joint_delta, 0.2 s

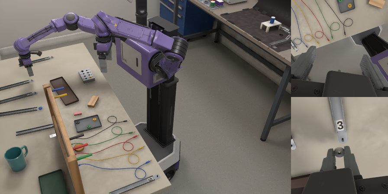R joints 113 53 45 59 -37 -90 34, 580 -503 69, 0 1 -100, -18 -98 -1, 21. L joints 159 38 60 95 10 -132 53, 393 177 416, 0 0 -100, -70 -71 0, 94. Torso joints 679. Base. Camera 962 1199 1169, -47 -61 -64, -79 62 0

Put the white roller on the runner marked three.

R470480503453505517481490 L501500500500501499500500 B500500500
